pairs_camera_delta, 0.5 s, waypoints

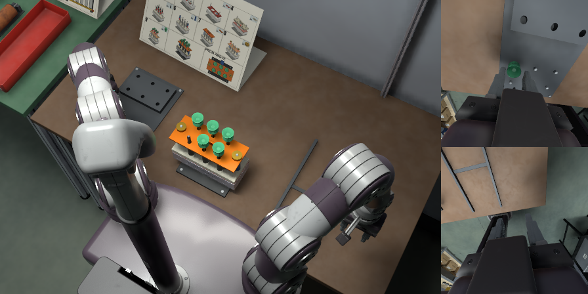R 336 209 1377, 3 47 88, 86 44 -26, 46. L -364 -141 1782, 3 47 88, 86 44 -27, 38. Base. Camera 1573, -3 -46 -89

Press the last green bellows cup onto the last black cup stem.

R: position x=+0 y=+0 z=+0 | L: position x=+0 y=+16 z=+30 grip=+6
